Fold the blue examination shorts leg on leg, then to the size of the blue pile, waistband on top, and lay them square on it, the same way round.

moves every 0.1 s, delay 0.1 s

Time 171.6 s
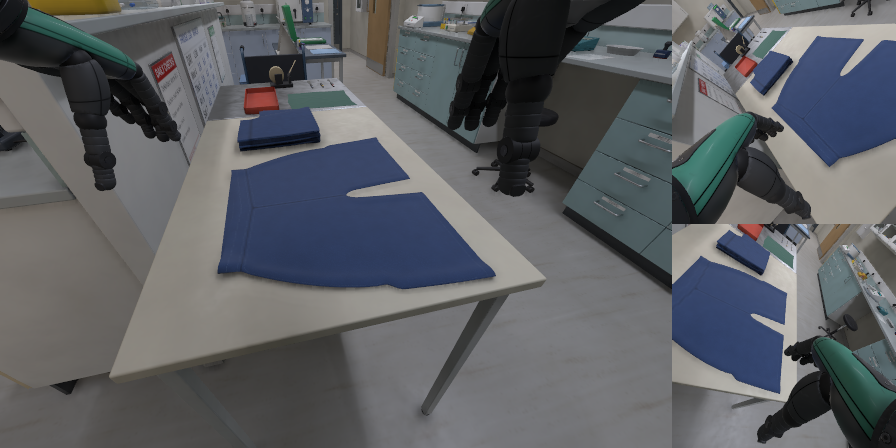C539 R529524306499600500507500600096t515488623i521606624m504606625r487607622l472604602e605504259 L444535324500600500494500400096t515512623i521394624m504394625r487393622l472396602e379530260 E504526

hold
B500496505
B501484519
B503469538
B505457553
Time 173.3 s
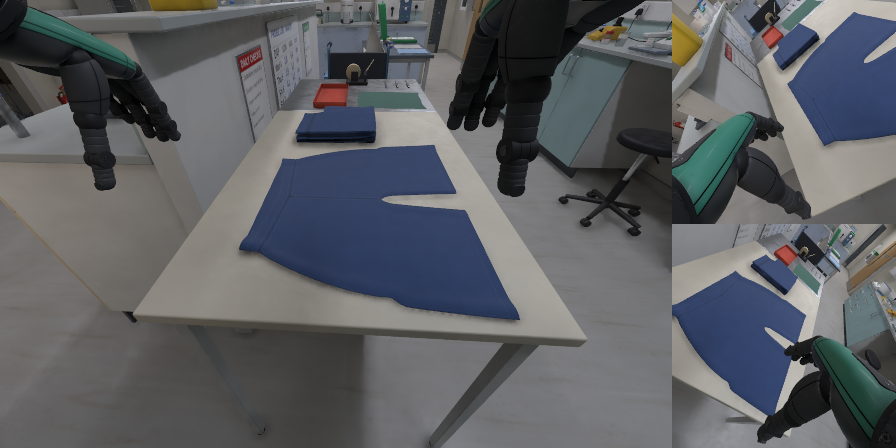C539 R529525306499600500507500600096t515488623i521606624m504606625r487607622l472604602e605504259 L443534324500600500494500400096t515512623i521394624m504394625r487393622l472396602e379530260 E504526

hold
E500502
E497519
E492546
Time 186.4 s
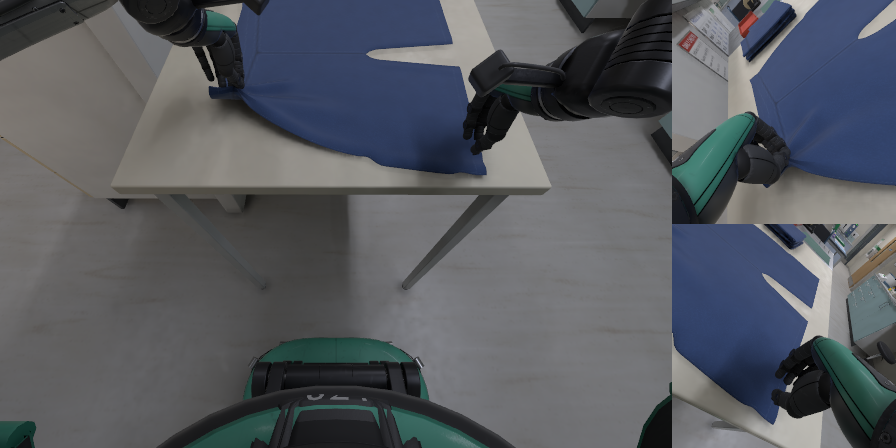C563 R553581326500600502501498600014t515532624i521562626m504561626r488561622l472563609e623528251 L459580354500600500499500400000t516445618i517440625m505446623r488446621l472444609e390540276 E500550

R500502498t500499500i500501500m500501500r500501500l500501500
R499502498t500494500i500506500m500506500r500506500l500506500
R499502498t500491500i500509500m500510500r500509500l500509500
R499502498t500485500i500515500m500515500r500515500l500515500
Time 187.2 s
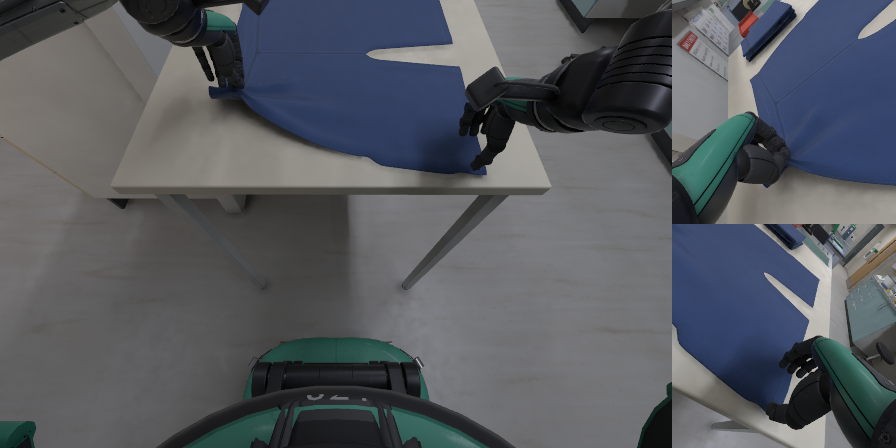C563 R552582325500600504501496600052t515513624i521581626m504581626r488581622l473582609e623528250 L459580354500600500499500400000t516445618i517440625m505446623r488446621l472444609e390540276 E500550

R499502499
R500502499
R500502499
R500503499
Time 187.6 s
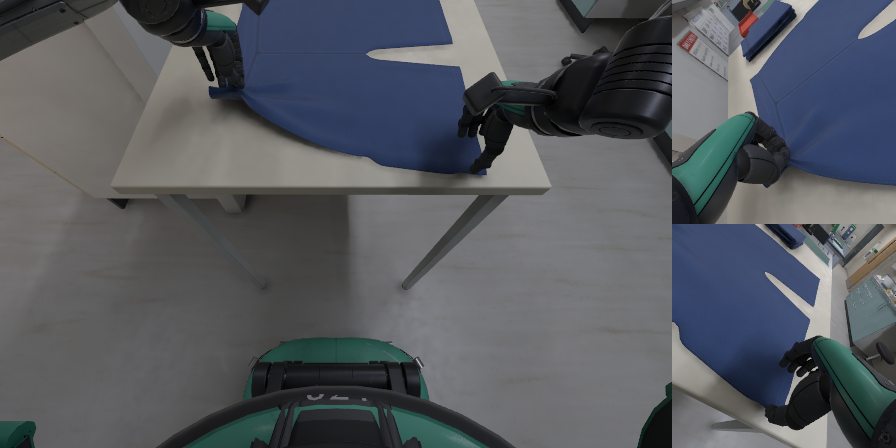C563 R552583325500600504501496600055t515512624i521582626m504582626r488582622l472584609e623529250 L459580354500600500499500400000t516445618i517440625m505446623r488446621l472444609e390540276 E500550

R500504500
R500504500
R500504500
R500504500
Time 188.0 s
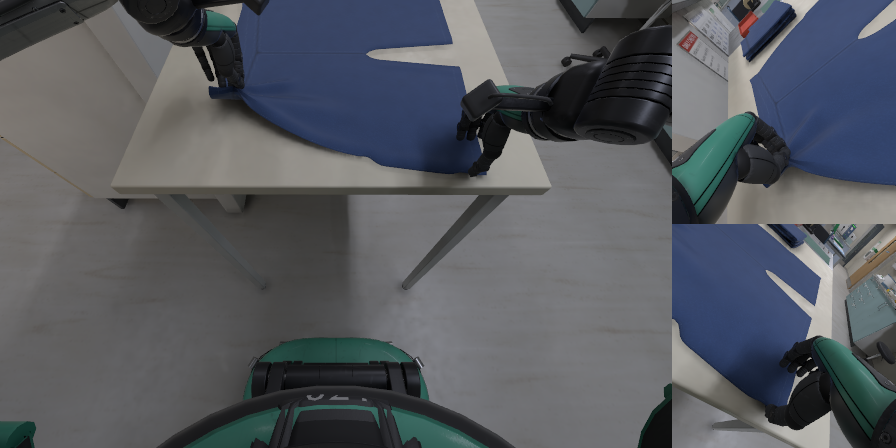C563 R552585324500600504501496600055t515512624i521582626m504582626r488582622l472584609e623529250 L459580354500600500499500400000t516445618i517440625m505446623r488446621l472444609e390540276 E500550

R500505500
R500506499
R500506499
R500504500
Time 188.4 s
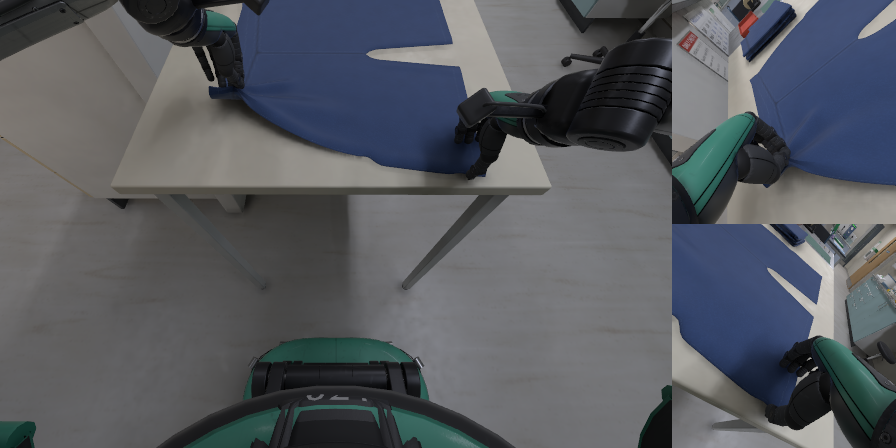C563 R552587324500600504501496600055t515512624i521582626m504582626r488582622l472584610e623530251 L459580354500600500499500400000t516445618i517440625m505446623r488446621l472444609e390540276 E500550

hold
hold
Rt500502500i500499500m500499500r500499500
R500503501t501507500i500497500m500498500r500494500l500494500
R500503501501500500500t501516498i500492499m500496499
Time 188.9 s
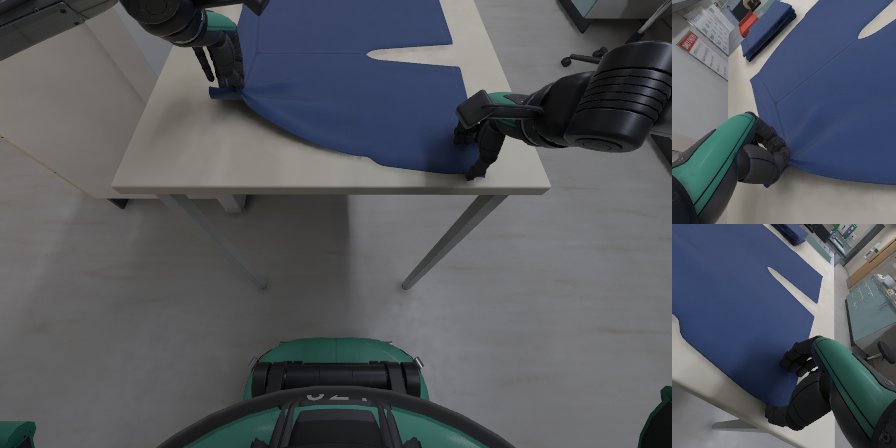C563 R552587325500600504501496600055t515511624i521582626m504582625r488582622l472584610e623530251 L459580354500600500499500400000t516445618i517440625m505446623r488446621l472444609e390540276 E500550

R500503501t502528495i499487498m500493498
R500503501t503540488i499480496m500489497r500497500l500497500
R500502502t502527492m500489498r500495500l500495500
R500501501t501509498i500491499m500492500r500492500l500492500
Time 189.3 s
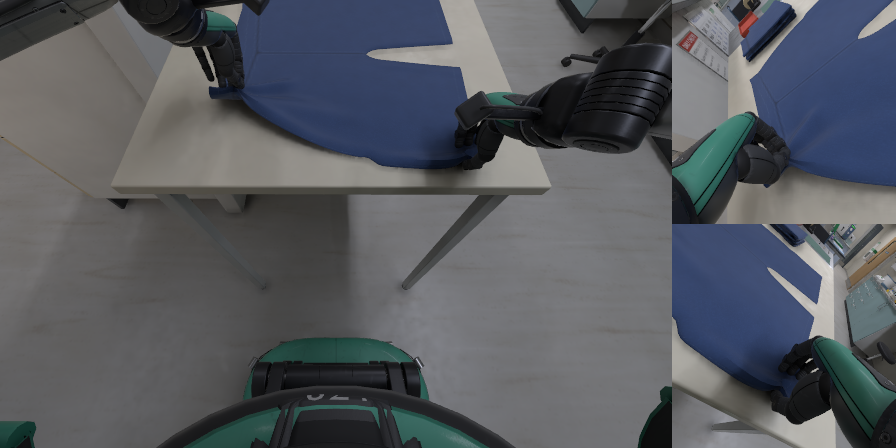C563 R552588325500600505501495600021t516536620i521570624m504575624r488576622l472578609e623530251 L459580354500600500499500400000t516445618i517440625m505446623r488446621l472444609e390540276 E500550

Rt499496503i500496500r500492500l500492500
R500501501t499491504i500499501m500500501r500497500l500497500
R500501501t498485505i500503501m500502501r500501500l500501500
R500501501t499481505i500508502m500505502r500505500l500506500
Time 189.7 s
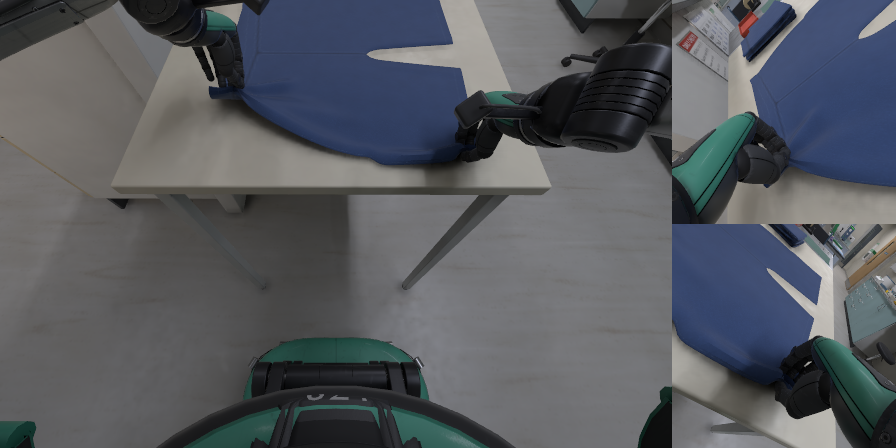C563 R552588326500600505501495600011t516541620i521565624m504568624r488568622l472570610e623530252 L459579354500600500499500400000t516445618i517440625m505446623r488446621l472444609e390540276 E500550

R500501501t499485503i501507501m500503501r500503500l500503500
R500501502t499489501i501507501m500503501l500502500
Rt499493501i501503501m500500501r500499500l500499500
R500502501500500500500t499494501m500499501 L500500500
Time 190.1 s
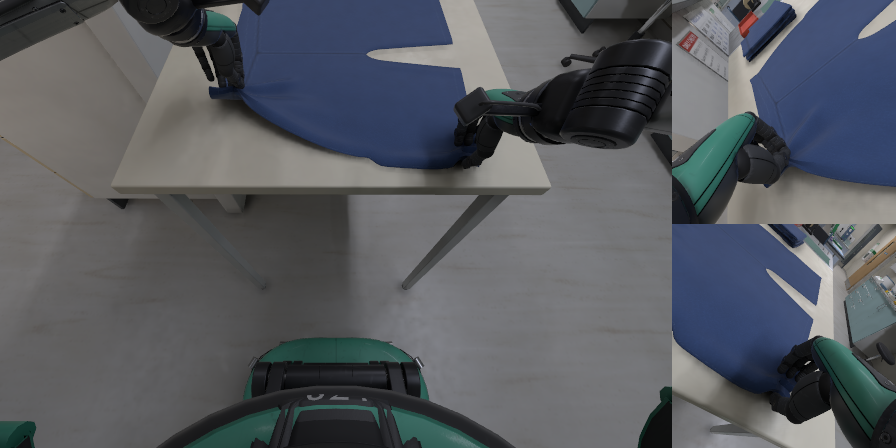C563 R552587327500600505501495600030t515526624i521571625m504572625r488572622l472574610e623530252 L459580354500600500499500400000t516445618i517440625m505446623r488446621l472444609e390540276 E500550

Rt500499501i500499500m500498500r500497500l500498500
R500502501t500506499i500496499r500494500l501494500
Rt502518496i499490498m500495499
R501502502t503530490i499484496m500492497
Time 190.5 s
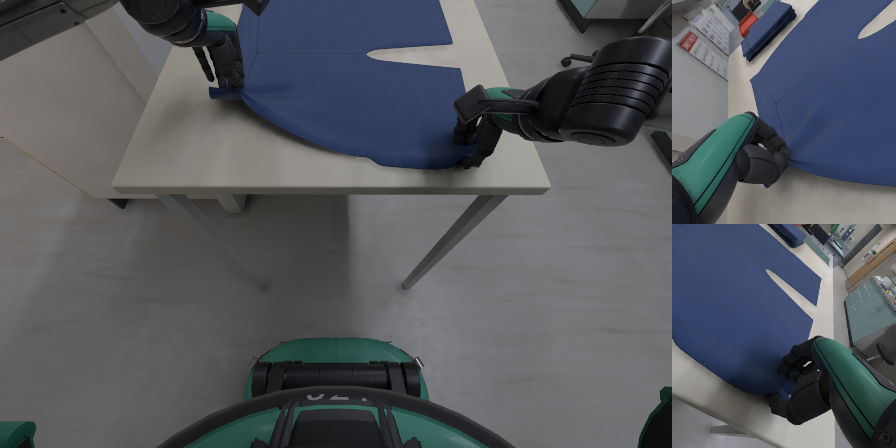C563 R552587327500600505501495600030t515525624i521569625m504570625r488568622l472570610e623530253 L459580354500600500499500400000t516445618i517440625m505446623r488446621l472444609e390540276 E500550

Rt503531488i499483495m500491497r500498500l500497500
Rt502517493i500489496m500493498r500497500l500496500
Rt500505499i500494499m500496500r500496500
R500500500t499500501i500496499m500497500r500496499l500496500
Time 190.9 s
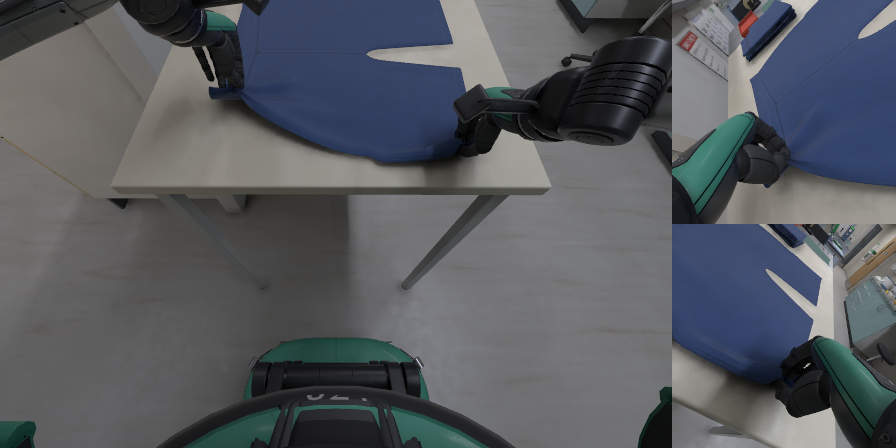C563 R552588328500600505501495600004t517544619i521562624m504564624r488564622l473565610e623530253 L459580354500600500499500400000t516445618i517440625m505446623r488446621l472444609e390540276 E500550

Rt499497502i500497500m500498500r500496499
Rt499496502i500498500l500497500
Rt499496502i500499501m500499501
Rt499496502i500500501r500498500
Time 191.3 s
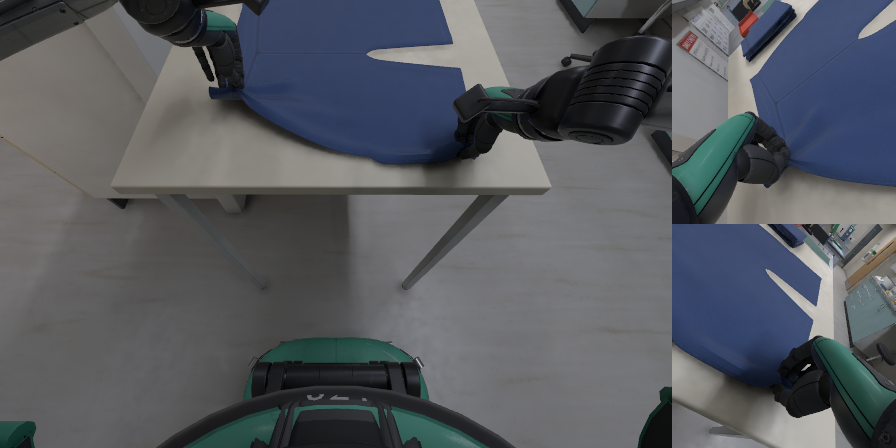C563 R552588328500600505501495600008t516538622i521561624m504563624r488560621l473562610e622530253 L459580354500600500499500400000t516445618i517440625m505446623r488446621l472444609e390540276 E500550

Rl500499500
Rr500497500l500498500
Rm500499500
hold
R500501500t500498500i500501500m500500501r500502500l500502500
Rt500497500i500502500r500504500l500505500
R500501501t500496500m500501500r500506500l500506500
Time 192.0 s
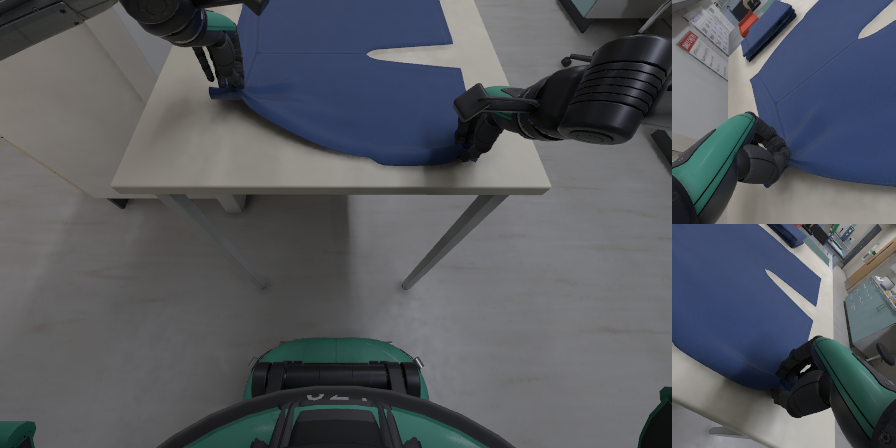C563 R552587328500600505501495600012t515534624i521561625m504562625r488558621l473560610e622530253 L459580354500600500499500400000t516445618i517440625m505446623r488446621l472444609e390540276 E500550

Rt500500501i500501500m500499500r500501500l500500499
R500501501t500507499i500497500m500498500r500496500l500495500
R500501501t501516496i500493498m500496499
Rt503528489i500487496m500493497r500496500
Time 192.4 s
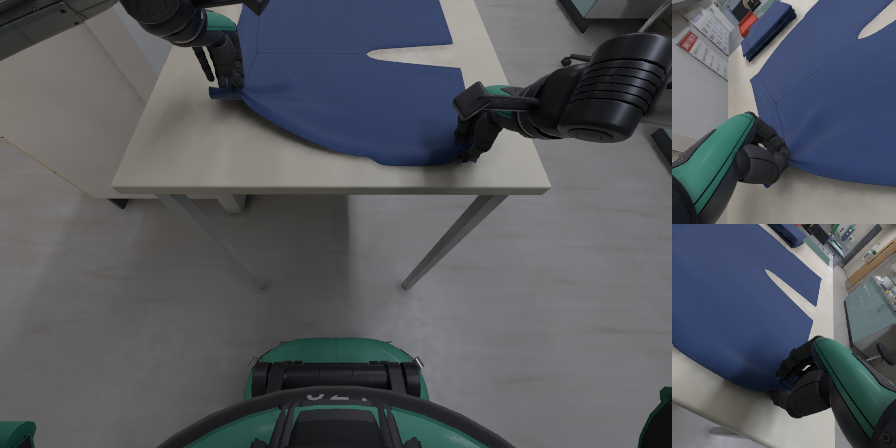C563 R552587328500600505501495600011t515534624i521560625m504561625r488559622l472561609e622530253 L459580354500600500499500400000t516445618i517440625m505446623r488446621l472444609e390540276 E500550

R500501501t504531484i499483493m501490496r500497500l500498500
R501501501t505533481i499481492m501489496
R501501501t505532481
Ri499480492r500498500l500499500
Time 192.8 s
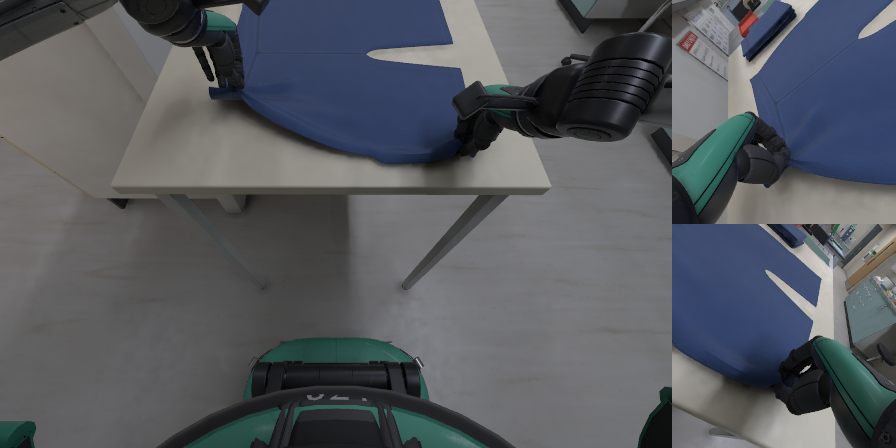C563 R552587329500600505501495600002t516542622i521559624m505559625r488557622l472558610e622530253 L459580354500600500499500400000t516445618i517440625m505446623r488446621l472444609e390540276 E500550

Rt504532481m500489495r500497500l500498500
R500501501t504533481i498479491
Rt504534480i498478490m500488495r500497499l500498500
Rr500497499
hold
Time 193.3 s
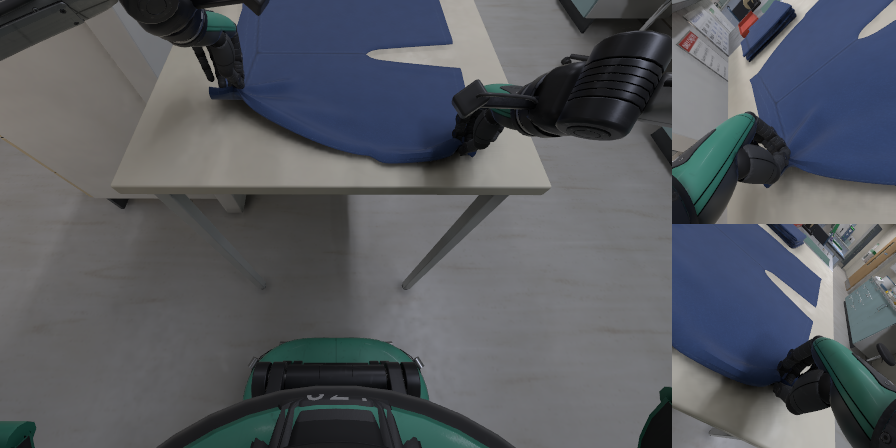C563 R552587329500600505501495600001t517542622i524558625m504558625r487556622l472555610e622530254 L459580354500600500499500400000t516445618i517440625m505446623r488446621l472444609e390540276 E500550

Rr500497499
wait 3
R501499501
R501495501
R500491502499500500500
R500489502t504535480l500499500
R500488502499500500500
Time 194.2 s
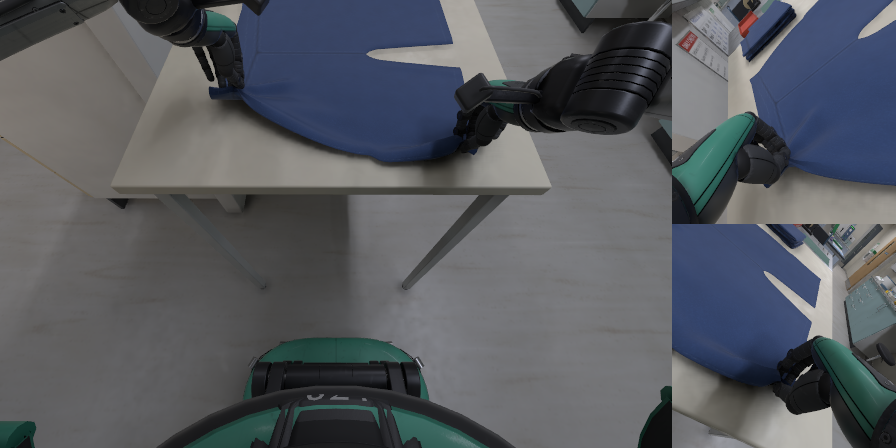C563 R552586329500600504501496600001t517542622i524558625m504558625r487554622l472555610e622529254 L459580354500600500499500400000t516445618i517440625m505446623r488446621l472444609e390540276 E500550

R500487502499500500500e499493502
R500486502499500500500t503535479i495478490m501487494r500498500
R500488502499500500500
R500490501499500500500t503535479
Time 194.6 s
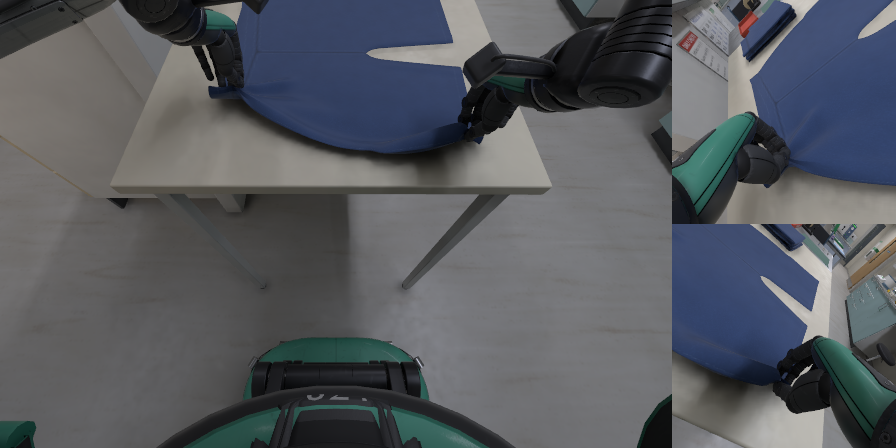C563 R552580330500600503501497600001t518542623i525558625m504558625r487554622l472554610e622527254 L459579354500600500499500400000t516445618i517440625m505446623r488446621l472444609e390540276 E500550

R500492501499500500500
R500495501l500499500
R500498500
hold
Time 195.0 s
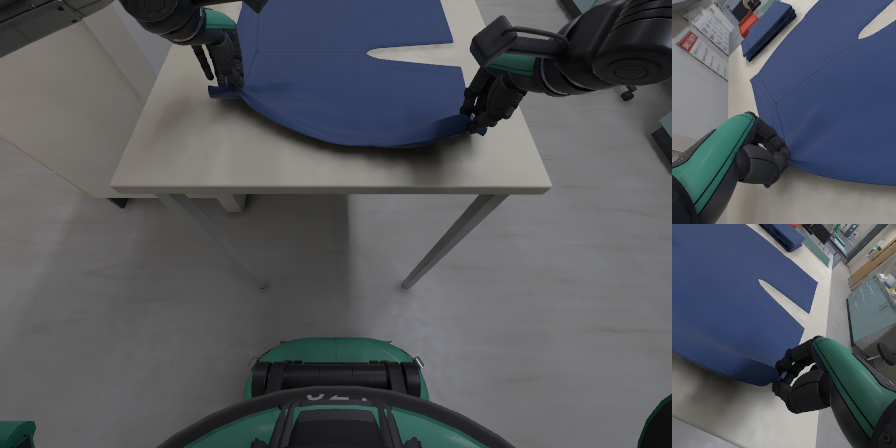C563 R552577331500600502501498600001t518542623i527557625m505559626r487552622l472554610e622526255 L459579354500600500499500400000t516445618i517440625m505446623r488446621l472444609e390540276 E500550

hold
hold
R500492503 L500496501
R500485507 L500493502e500494501
R500482509499500500500 L500491504
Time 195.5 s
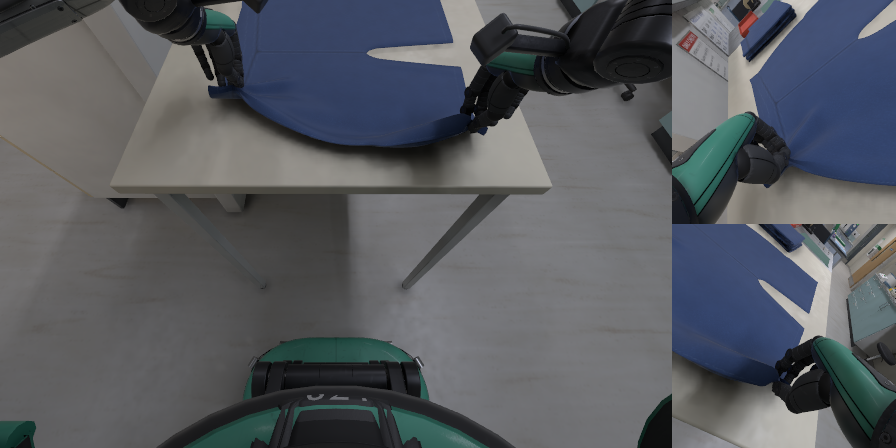C563 R552576331500600502501498600001t518542623i527557625m505559626r487552622l472553610e621526255 L459579354500600500499500400000t516445618i517440625m505446623r488446621l472444609e390540276 E500550

R500483509 L499492504
R500483509 L500492504
R500483510 L500492504
R500484511 L500492504
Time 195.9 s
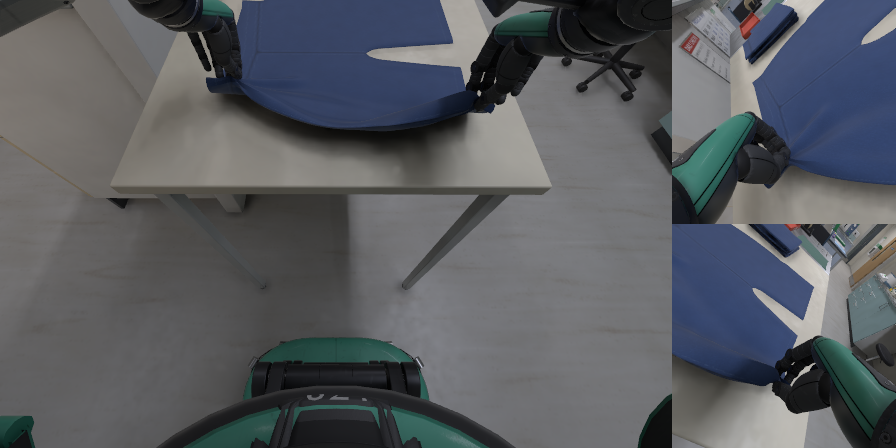C563 R552569335500600501501499600001t518542623i527557625m505559626r487552622l472553610e620523257 L459576355500600500499500400000t516445618i517440625m505446623r488446621l472444609e391538277 E500550

R500484511 L500492504
R500484511499500500500 L500491504
R500484512 L500492505
R500485513 L500493505
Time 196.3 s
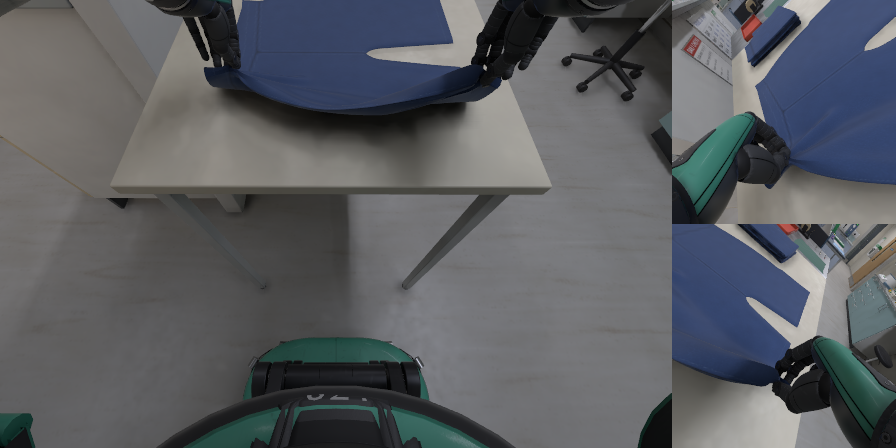C563 R552562339500600500501500600001t518542623i527557625m505559626r487552622l472553610e618521260 L459572357500600500499500400000t516445618i517440625m505446623r488446621l472444609e392537278 E500550

R500485513 L500493505
R500486513e494491508 L500492505
R500486514 L499492506
R500486515 L500492506
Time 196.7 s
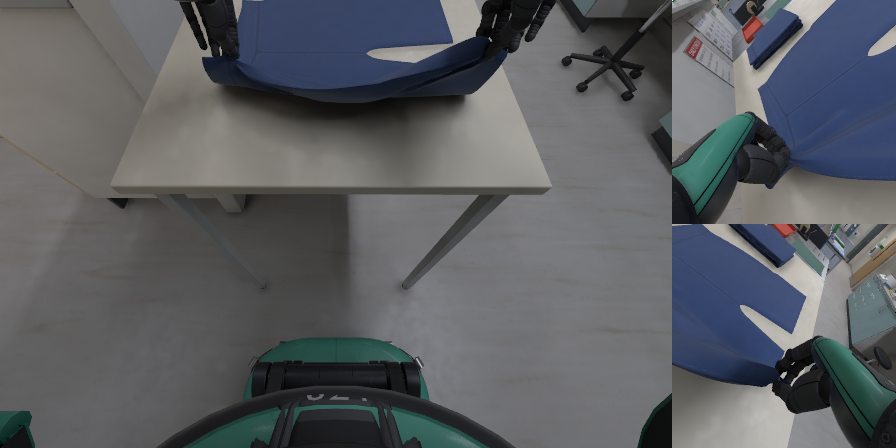C563 R552556345500600500501500600001t518542623i527557625m505559626r487552622l472553610e616519264 L459570359500600500499500400000t516445618i517440625m505446623r488446621l472444609e393536280 E500550

R500486515 L500492506
R500487516 L500493506
R500487517 L500493507
R500488518 L500493507
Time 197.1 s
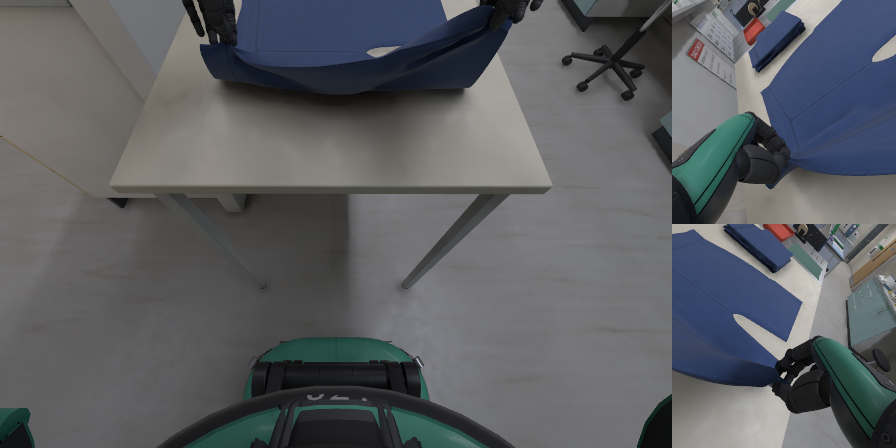C563 R553550351500600500501500600001t518542623i527557625m505559626r487552622l472553610e613516268 L459566362500600500499500400000t516445618i517440625m505447623r488446621l472444609e395535281 E500550

R501488518 L500493507
R500488519 L500493508
R500488519 L500492508
R500489520 L500493508
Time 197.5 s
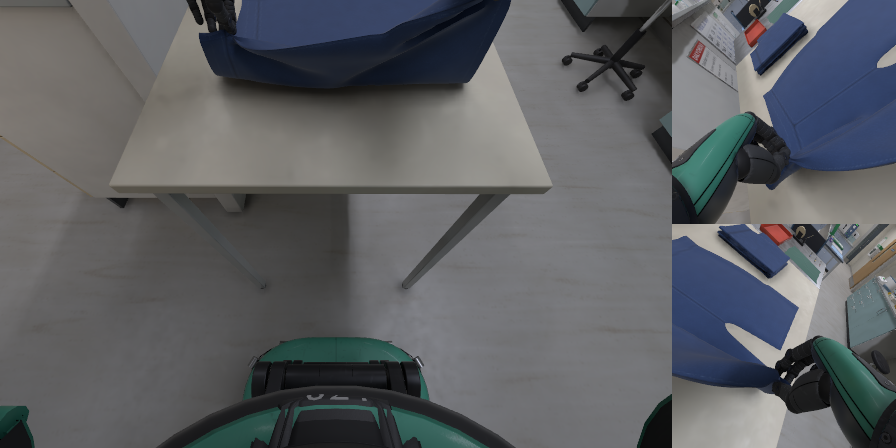C563 R553545359500600499501501600001t518542623i527557625m505559626r487552622l472553610e609514273 L459564365500600499499499400000t516445618i517440625m505447623r488446621l472444609e397534283 E500550

R501490519 L499494507
R500494512 L499496505501500500500
R500497504
hold
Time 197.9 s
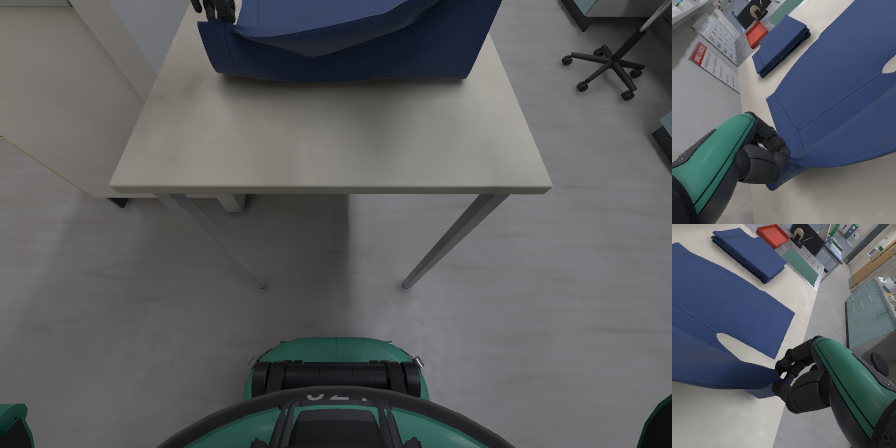C563 R553542366500600499501501600001t518542623i527557625m505559626r487552622l472553610e604513277 L459562368500600500499500400000t516445618i517440625m505447623r488446621l472444609e398533284 E500550

hold
Lm500504498
hold
Lt499512507i504505500m499499503r500504500l500505500
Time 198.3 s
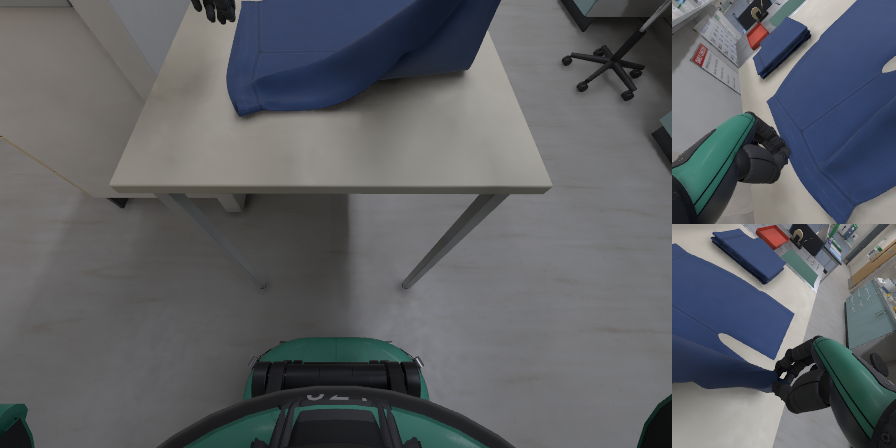C563 R553542366500600500501500600001t518542623i527557625m505559625r487552622l472553610e604513277 L459561368500600500499500400000t516444618i517439625m505449622r488446621l472444609e398533285 E500550

R501499500 Lt499513507r500503500l500503500
Lt499512506i504506500m500500503
Li501508499m500501501
Li500507500
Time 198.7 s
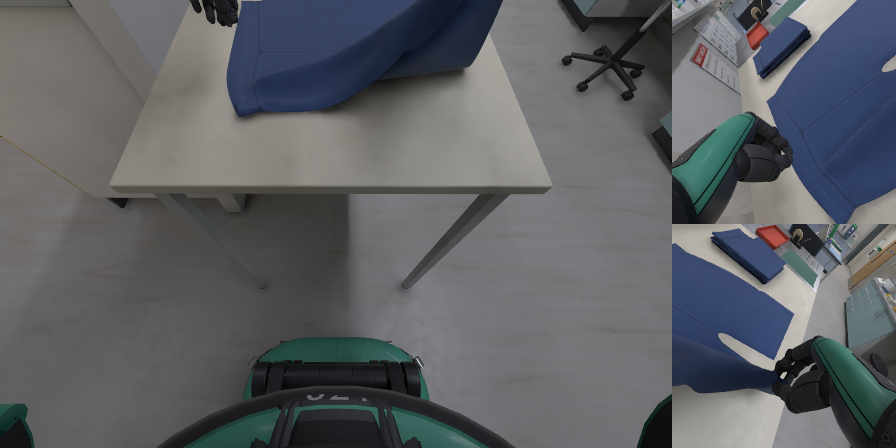C563 R553542367500600500501500600001t518542623i527557625m505559625r487552622l472553610e604513277 L459561368500600500499500400000t516453623i521441626m504448625r488449621l472447609e398533285 E500550

Lt500497499i500505499
Lm500501500
Lt500496499
Lt500496499
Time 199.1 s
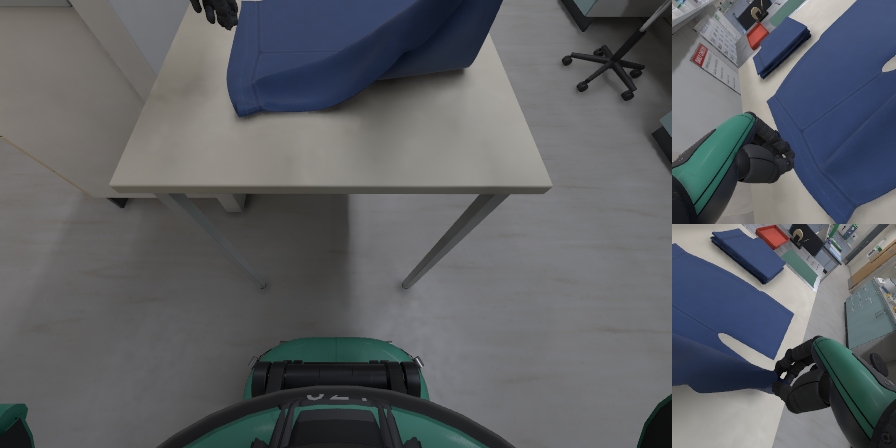C563 R553542367500600500501500600001t518542623i527557625m505559625r487552622l472553610e604513277 L459561368500600500499500400000t515456624i521446626m504449625r488449621l472447609e398533284 E500550

hold
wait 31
R500500499 L501501498500499500500
R500501499 L502503497t500498499l500499500
R499502498 L502505495501498500500t500504500i499499499m500496500r500495500l500495500
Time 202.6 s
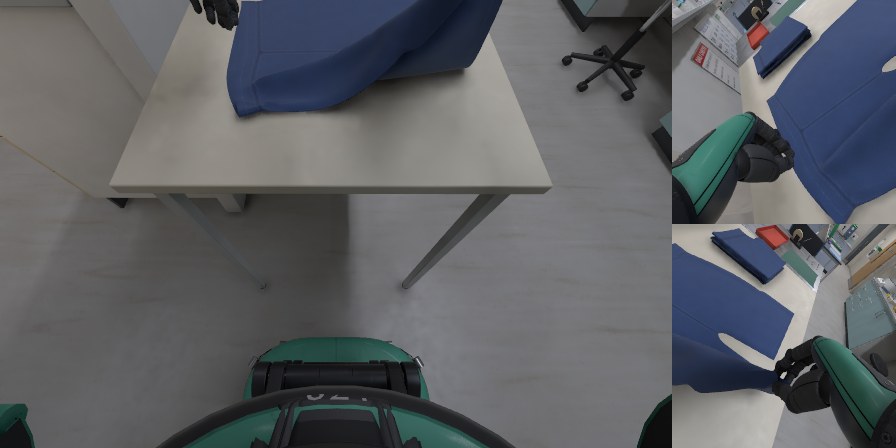C563 R553542366500600500501500600001t518542623i527557625m505559625r487552622l472553610e604513277 L459562368500600500500500400000t516455624i522445626m504449625r488449621l472447609e398533284 E500550

R499503498 L503506494501498500500i499501499m500497500r500497500l500497500
R499503497 L503507494500497500500t499510500i500495499m500491500r500492500l500494500
R499504497 L504507494500497500500t500504500i500499500m500497500r500498500l500498500
R499504497 L504508493501497500500t500508500i500494500m500493500r500493500l500493500
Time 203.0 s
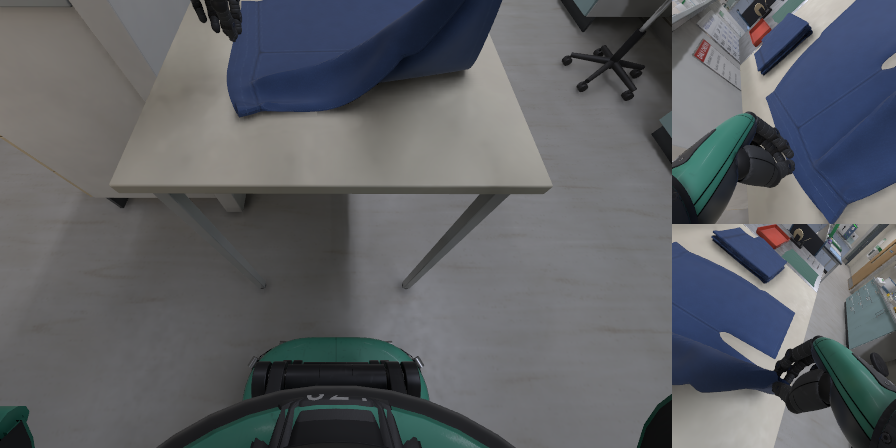C563 R553543366500600500501500600001t518542623i527557625m505559625r487552622l472553610e605513277 L460564366500600501504501400003t515462624i521443625m504444625r488443621l472442609e398534284 E500550

R499504497 L504508492501497500500t500503500i500498500m500498500r500497500l500496500
R499504497 L504509492501496500500t500508500i500493500m500492500r500492500l500492500
R499504497 L505509492501496500500t500503500i500498500m500498500r500498500l500498500
R499504497 L505509492501496500500t500507500i500493500m500493500r500493500l500493500
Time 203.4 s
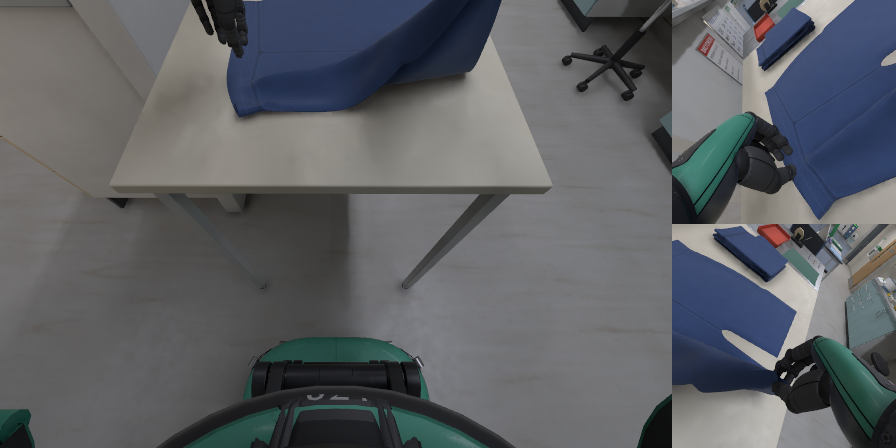C563 R552545365500600500501500600001t518542623i527557625m505559625r487552622l472553610e606514276 L462568363500600503509503400015t515468624i521438625m504438625r488437621l472435609e397536283 E500550

R499504497 L505508491501497500500t500502500i500498500m500498500r500498500l500498500
R499505497 L504509492500497501500t500507500i500493500m500493500r500493500l500493500
R499505497 L504509492500497500500t500503500i500498500m500498500r500498500l500498500
R499504497 L505508493501496500500t500508500i500493500m500493500r500493500l500493500
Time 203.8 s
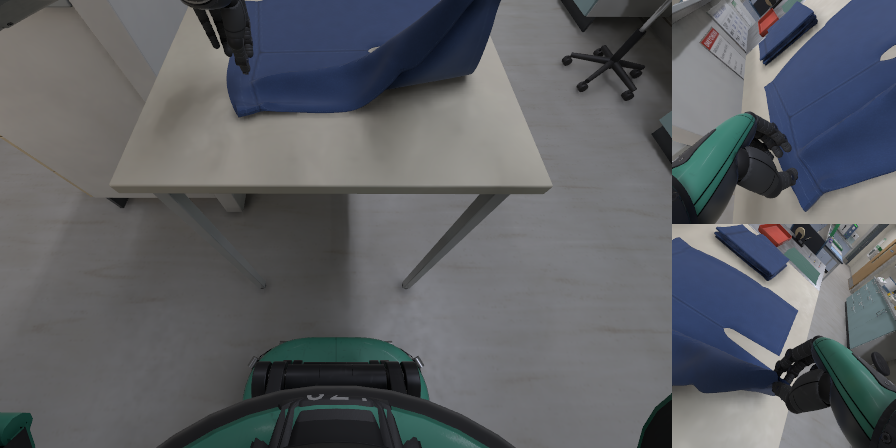C563 R552547364500600500501500600001t518542623i527557625m505559625r487552622l472553610e606515276 L464572360499600504513504401026t515473624i521433625m504433625r488432621l472430609e397538283 E500550

R499504497 L504508493501497500500t500502500i500498500m500498500r500498500l500498500
R499503497 L504507493501497500500t500507500i500493500m500493500r500493500l500493500
R499503497 L503506494t500502500i500498500m500498500r500498500l500498500
R499502498 L503505495500498501500t500507500i500493500m500493500r500493500l500493500
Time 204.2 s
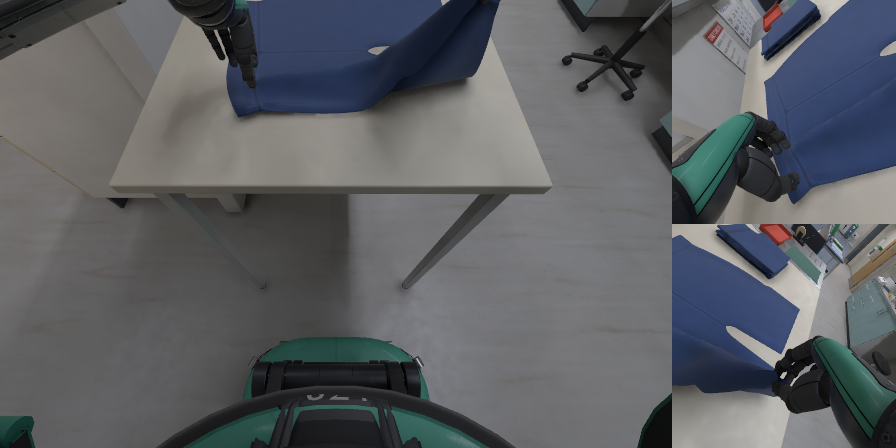C563 R551549362500600500501500600001t518542623i527557625m505559625r487552622l472553610e607516275 L465575357500600505518505402037t515479624i521427625m504427625r488426622l472425609e397539283 E500550

R499502499 L502504496500498501500t500509500i500491500m500491500r500492500l501493500
hold
R500500499 Ll500495500
hold
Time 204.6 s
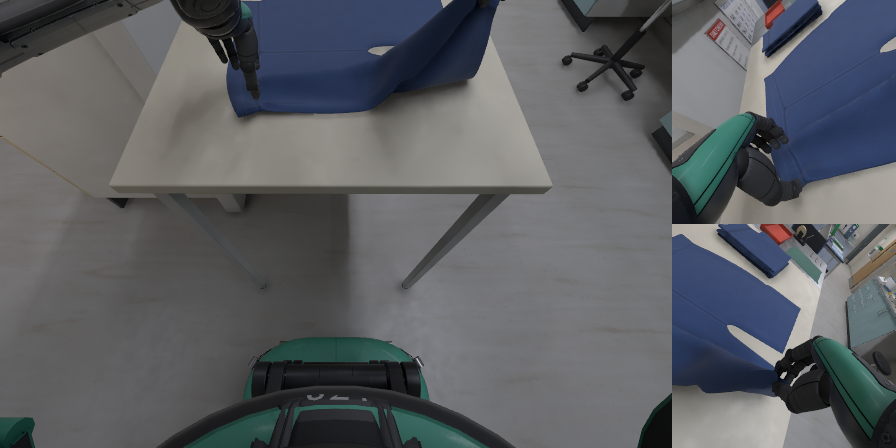C563 R551550362500600500501500600001t518542623i527557625m505559625r487552622l472553610e607516275 L466577356499600505520506402054t515488624i521418625m504418625r488418622l473417609e398540283 E500550

Lr500499500
hold
L500500500
L500503500
L500506500
L500509500
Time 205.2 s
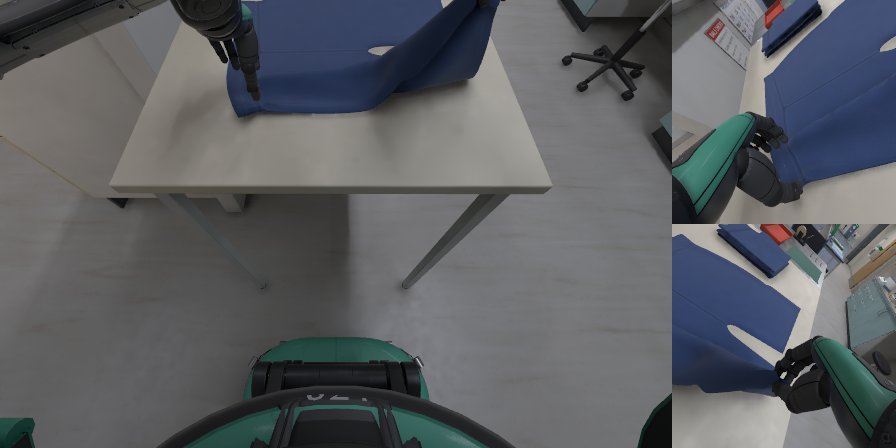C563 R551550362500600500501500600001t518542623i527557625m505559625r487552622l472553610e607516275 L466577356499600505520505402056t515489624i521418625m504417625r488417622l472415610e398540283 E500550

L500511501
L500512501e500501500
L500513500
L500512500
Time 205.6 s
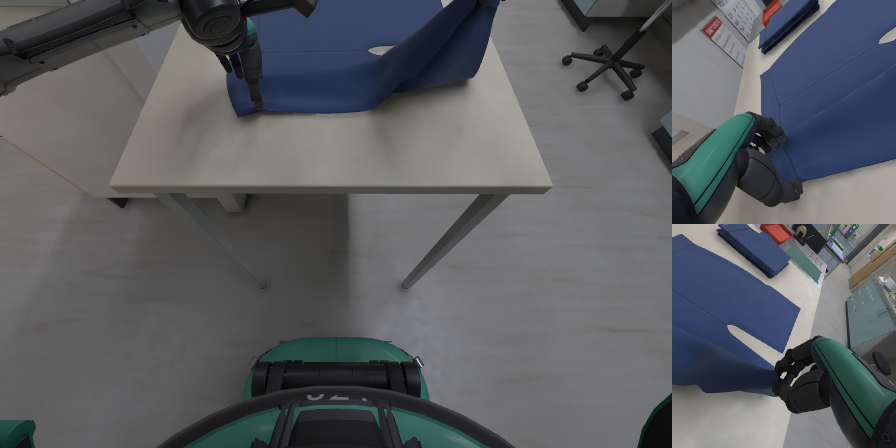C563 R551550362500600500501500600001t518542623i527557625m505559625r487552622l472553610e607516275 L466582356499600505520505402056t515489624i521418625m504417625r488417622l472415610e398542283 E500550

L500511500
L500509501
L500508501
hold
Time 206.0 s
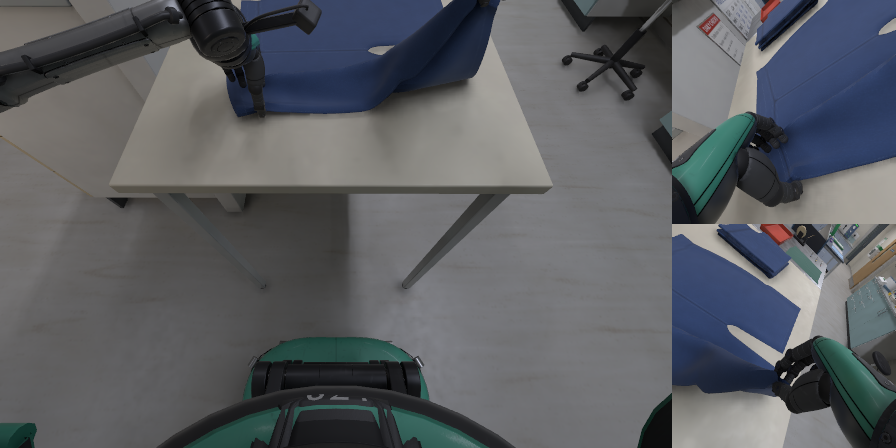C563 R551550362500600500501500600001t518542623i527557625m505559625r487552622l472553610e607516275 L466587356499600505520505402056t515489624i521418625m504417625r488417622l472415610e398543283 E500550

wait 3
L500502500t501499500r500502500l500502500
Lt501492500i500504500m500502500r500506500l500506500
L500502501t502481498i500509499m500505499
L500502502t503469494i500516498m501508498
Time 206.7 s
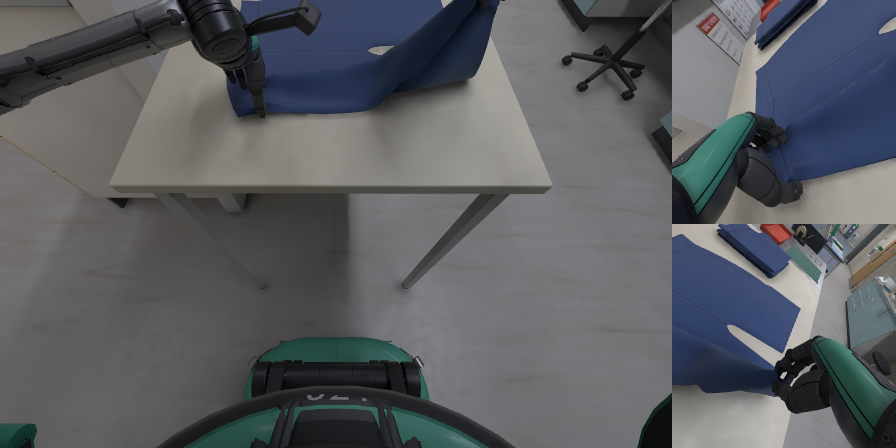C563 R551550362500600500501500600001t518542623i527557625m505559625r487552622l472553610e607516275 L466587357499600505520505402056t514489624i521418625m504418625r488419622l472417610e398543283 E500550

Lt503462488i499520496m501512497r500504500l500504500
L500500501t502477493i499514498m500511499r500506500l500506500
L500499501t500496500i500506500r500509500l500509500
Lt499507504i500501501r500508500l500508500
